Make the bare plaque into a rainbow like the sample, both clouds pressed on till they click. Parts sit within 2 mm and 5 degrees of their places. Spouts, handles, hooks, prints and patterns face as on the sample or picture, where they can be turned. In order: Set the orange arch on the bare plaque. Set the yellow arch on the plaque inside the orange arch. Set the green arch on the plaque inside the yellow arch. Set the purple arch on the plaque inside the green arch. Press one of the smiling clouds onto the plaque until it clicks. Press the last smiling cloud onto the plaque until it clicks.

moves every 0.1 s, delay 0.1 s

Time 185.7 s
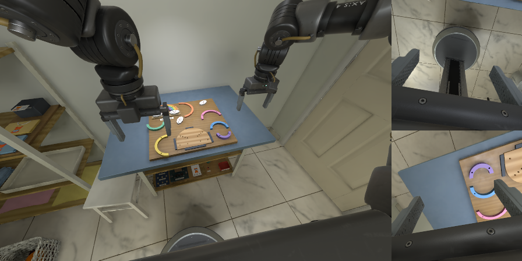C546 R563591366500600500401500484110e602508319 L469572309500600500599500516110e422475269

hold
B504500504
B514500516
B528501532
R497502504 L497502504 B541502548
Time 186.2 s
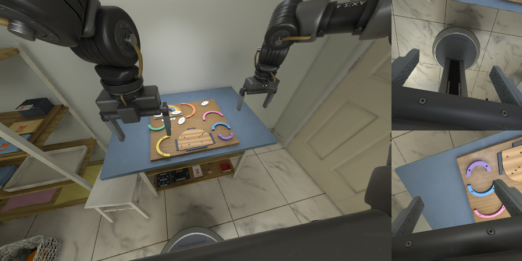C546 R562591366500600501401500484110e602508318 L469571309500600501599500516110e422475270

R495503507 B552503559
L496502504 B560504567
R497500501 B565504572
B564504572
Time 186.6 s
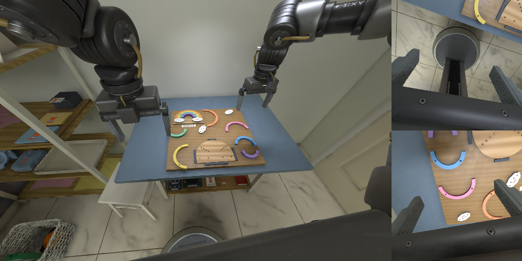C547 R562592366500600500401500484110e604508313 L469572309500600500599500516110e423475268

B562504570
B556504564
B546503552
B533502536
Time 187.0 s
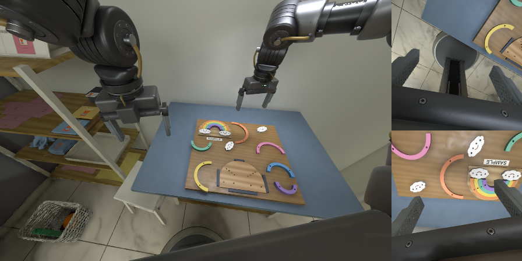C547 R562592366500600500401500484110e601508319 L469572309500600500599500516110e421475268

R503497495 B519501520
hold
R505498495 L504498496
hold
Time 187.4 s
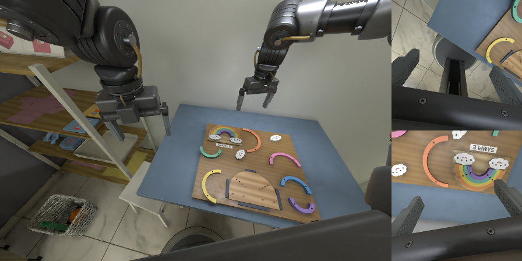C547 R563591366500600500401500484110e601508319 L469572309500600500599500516110e422475269

hold
L498501502
hold
R500499499
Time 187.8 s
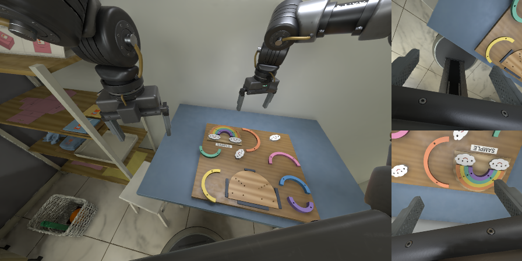C547 R563592366500600500401500484110e602508319 L469572309500600500599500516110e422475269

hold
hold
hold
hold
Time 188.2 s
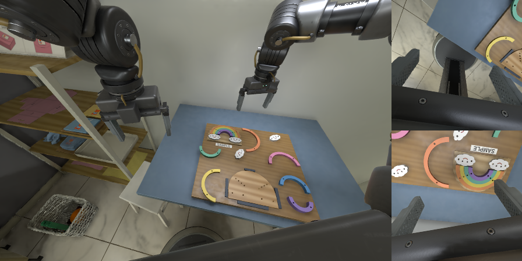C546 R563591366500600500401500484110e602508319 L469572309500600500599500516110e421475269

R500499500 L500499500
R500495499e500495500 L500495499e500495500
R500489499e500489500 L500489499e500489500
R500483500e500483500 L500483500e500483501
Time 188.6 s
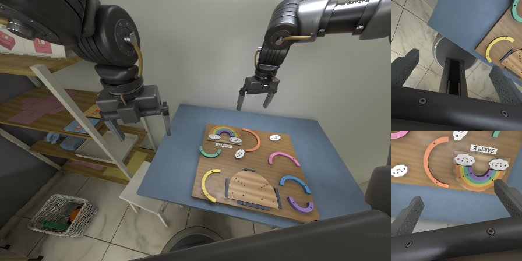C547 R563591365500600500401500484110e602509319 L469571309500600500599500516110e422475269

R500478500e500479500 L500478500e500479500
R500472500e499475499 L500472500e500476498
R500470500e499474499 L500471500e500475497
R500473500e499475499 L500473499e500476498
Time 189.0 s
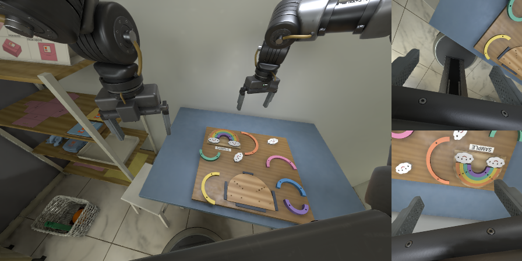C547 R563590366500600500401500484110e602509318 L469570309500600500599500516110e422476268

R500475499e500476500 L500476499e500476499
R500477500e500477500 L500477500e500477500
R500478500e500477500 L500478501e500477501
R500477500e500477500 L500477500e500477500
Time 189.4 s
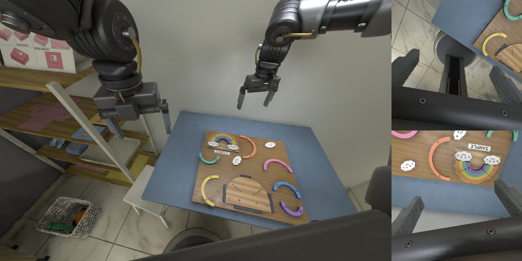C546 R563589366500600500401500484110e602508318 L469570309500600500599500516110e422475268

R500478499e500477500 L500478499e500477500
R500478500e500478501 L499478499e500477500
R500478500e500477501 L499477500e500477501
R500476500e500476500 L500476500e500476501
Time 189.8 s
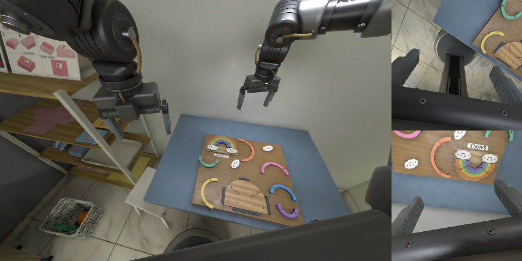C546 R563590366500600500401500484110e601509318 L469570309500600500599500516110e422475268

R500476500e500476500 L500476500e500476501
R500475500e500476500 L500476500e500476500
R500477499e500477500 L500477500e500476500
R500475499e500476500 L500475500e500476500
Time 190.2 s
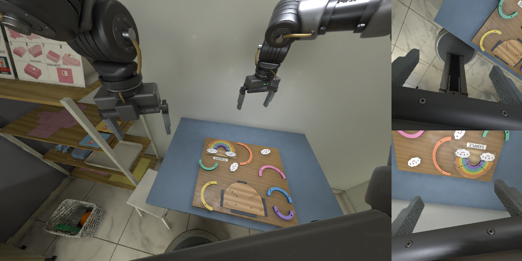C547 R563590366500600500401500484110e602509318 L469570309500600500599500516110e421475268

R500476499e500476500 L500476499e500476500
R499476500e500476500 L500476500e500476500
R499479500e500478501 L500479500e501477501
R500483500e500480502 L500483500e501479504
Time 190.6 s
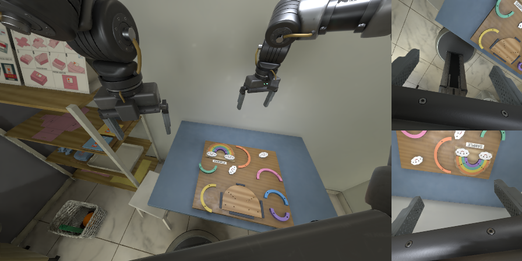C546 R563590366500600500401500484110e602509318 L469570309500600500599500516110e421475268

R500490500e501487502 L500490500e500486504
L500496500
hold
hold
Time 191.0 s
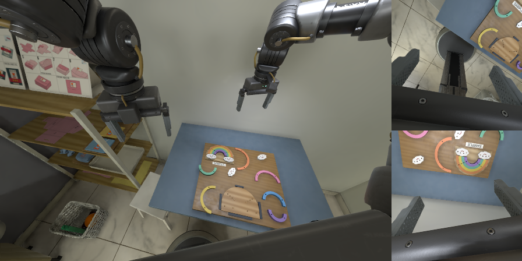C546 R563592366500600500401500484110e602509319 L469572309500600500599500516110e422475270

hold
hold
R502506500500501500460
R505515500500501500460
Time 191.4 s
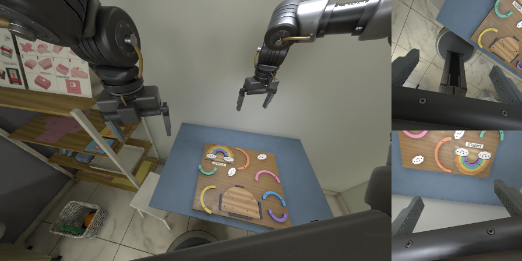C546 R563592366500600500401500484110e602508319 L469572309500600500599500516110e422475269

R510531500500503500460
R513544500500504500460
R517556499500505500460e519539511
R518560499500505500460
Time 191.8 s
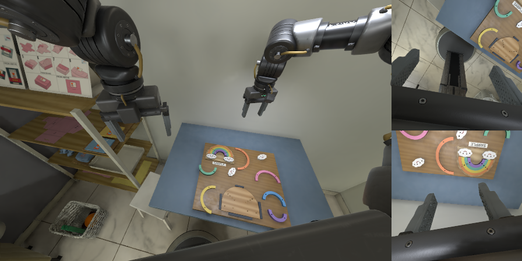C546 R566604366500600500401500488058e605515321 L469572309500600500599500516110e422475269

R519562499500505500500e519547510
R518561500500505500500e517547508
R518562499500505500500
R518562499501506500500e514549504
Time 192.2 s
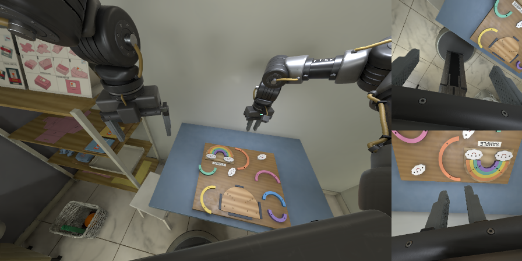C546 R573627365500600499400500495025e612531325 L469572309500600500599500516110e421475269

R518561499501506500500
R518562500501506500500
R518561500500505500500e507545501
R518561499500505500500
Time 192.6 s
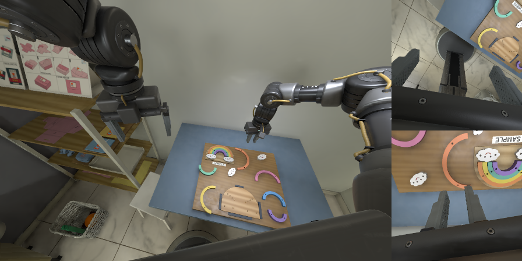C546 R580651365500600500400500502025e616549327 L469572309500600500599500516110e421475269

R517561499500505500500
R516560499501505500500
R513554499501504500500
R510546499501503500500
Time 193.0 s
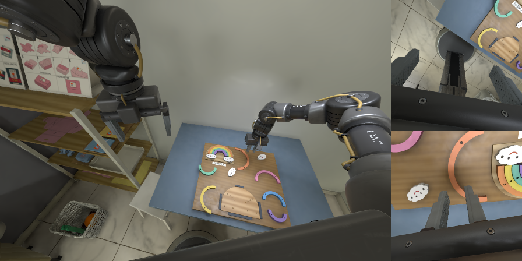C547 R586674365500600499400500509025e616565326 L469572309500600500599500516110e422475269

R505532500
R502521500e493512502
R500510501
hold
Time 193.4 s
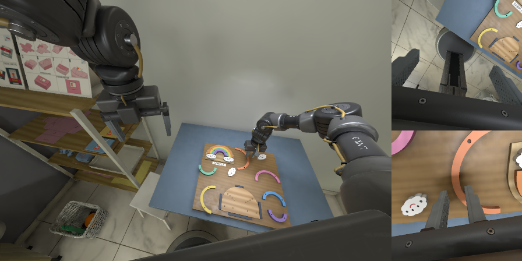C547 R588686365500600500401500511025e613575326 L469572309500600500599500516110e421475269

hold
R500499499
hold
hold
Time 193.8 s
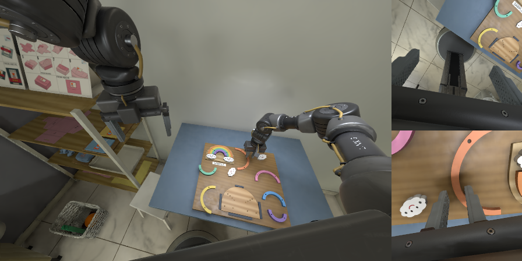C546 R589687365500600500401500511025e613575327 L469572309500600500599500516110e422475269

R500506500500501500500
R500512500
R500518500
R500518500
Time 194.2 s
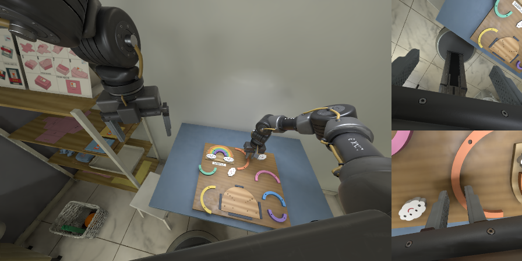C546 R589690365500600500401500512025e612577327 L469572309500600500599500516110e422475269

R500516500
R500511500
hold
hold
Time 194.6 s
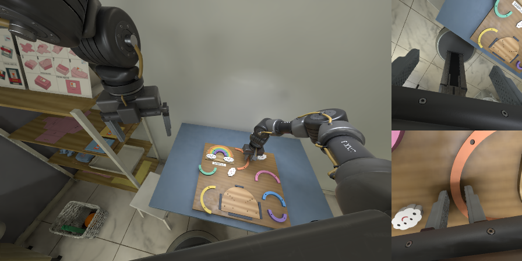C547 R589695365500600500401500512025e610581327 L469572309500600500599500516110e422475269

hold
R500500500500500500482
hold
hold
hold
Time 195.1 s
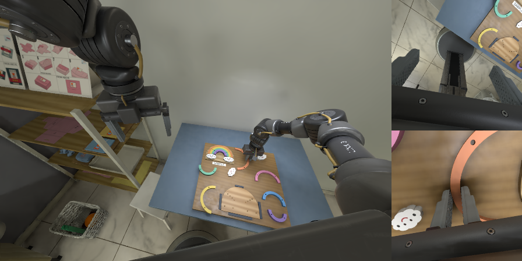C546 R589695365500600500401500511013e610582327 L469572309500600500599500516110e422475269

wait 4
R500492500
R499484499500499500500
R495474490500492500500
R489470478500482500500
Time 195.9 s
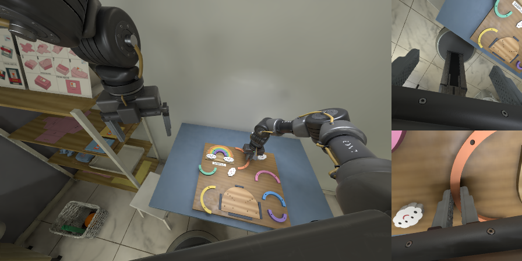C547 R589693365500600500401500511013e611580327 L469572309500600500599500516110e422475269

R482476464500469500500
R476488453500460500500
R472497447499455500500
R472500445499453500500
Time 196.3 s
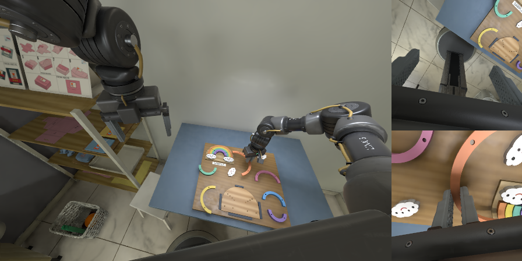C546 R583684354500600501403500477013e617573325 L469572309500600500599500516110e422475270

R472500446499454500500e504509496
R472501445499453500500
R473501448499455500500
R475502452500458500500
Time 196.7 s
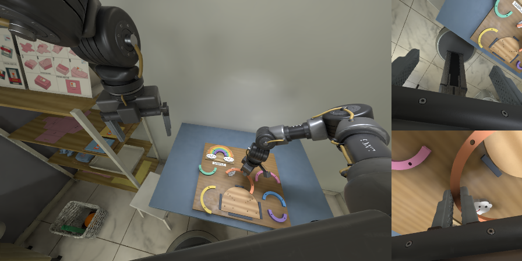C547 R572684333500600500433500425013e618575323 L469572309500600500599500516110e422475269

R480507460500466500500
R484512470500475501500e490520500
R491515483499486500500e495521497
R497514493
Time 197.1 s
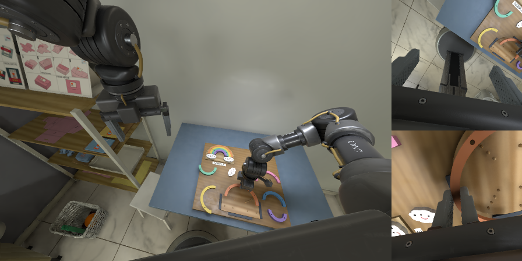C546 R564686317500600500475500403013e614580325 L469572309500600500599500516110e422475269

R500509499500499500500
hold
hold
R500500500500500500500
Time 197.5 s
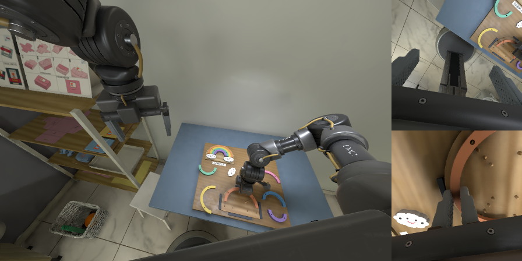C547 R563690315500600500480500402013e613584324 L469572309500600500599500516110e421475269

hold
hold
R501501500
R501502500
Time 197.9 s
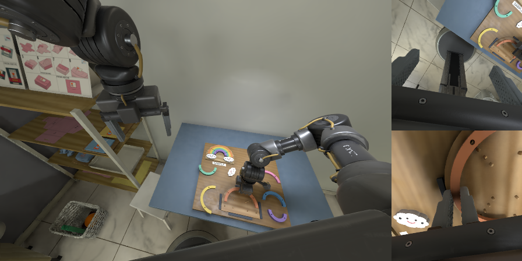C546 R563690316500600500480500402013e613584324 L469572309500600500599500516110e422475269

R500504500
R500505500
R499506500
R500505501
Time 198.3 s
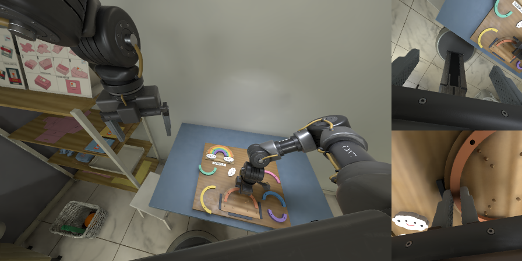C546 R563692315500600500480500402013e613585324 L469572309500600500599500516110e422475269

R500504500
hold
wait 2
R500500500500500500513
hold
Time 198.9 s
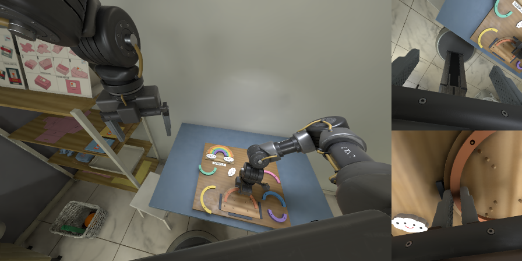C546 R563693316500600500480500402013e613586323 L469572309500600500599500516110e422475269

hold
hold
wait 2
R500496500
R500491500
